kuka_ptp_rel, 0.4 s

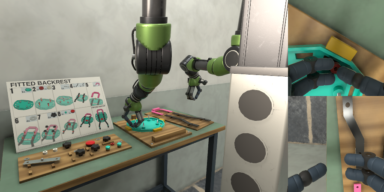R joints 12 -3 95 -41 -78 -107, 448 -381 116, 1 -5 -100, -14 99 -5, 24, tips 0 -21 129, 12 20 131, -12 20 131. L joints -33 5 70 -43 -58 -104, 486 44 20, 5 2 -100, 90 43 5, 2, tips 0 10 129, 12 -11 130, -12 -8 130. Torso joints 813. Base. Camera -286 511 355, 81 -56 -19, -57 -82 0

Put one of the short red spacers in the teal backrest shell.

R: PTP_REL {A1 0.01, A2 -0.04, A3 0.06, A4 0.01, A5 0.00, A6 -0.01}
R: GRIP(24.0)
L: PTP_REL {A1 -2.10, A2 -2.89, A3 9.78, A4 1.60, A5 -6.28, A6 -3.27}
L: GRIP(0.0)
L: SET_middle({middle_x 0.0, middle_y 1.0, middle_z 0.1})
